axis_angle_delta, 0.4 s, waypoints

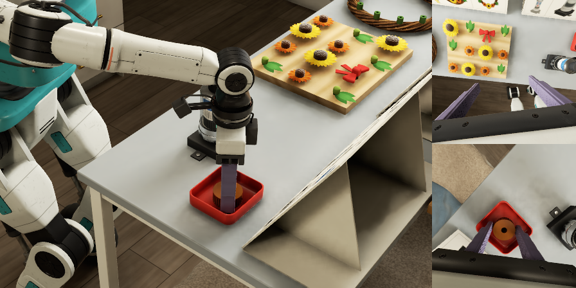R 596 -231 20, 0 0 -100, -38 92 0, 60. L 522 196 259, 0 0 -100, 0 -100 0, 128. Camera 943 -1141 889, -30 73 -61, 92 40 3

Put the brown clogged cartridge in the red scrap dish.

right position: -1.2 -0.7 6.8
left position: 0.0 0.0 0.0
